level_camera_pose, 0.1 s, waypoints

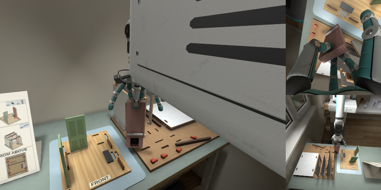R -14 229 489, 0 100 0, -5 0 100, 15, tips 0 -17 146, 90 -29 145, 7 13 145, -7 13 146, -90 -29 145. Base. Camera 469, 2 36 93, 100 -5 0
R496557372500600500495500600015t500500500i500500500m500500500r500500500l500500500 B500500500

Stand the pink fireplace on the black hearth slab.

R482554367499600500559500581000t500525483m495480488r505478486
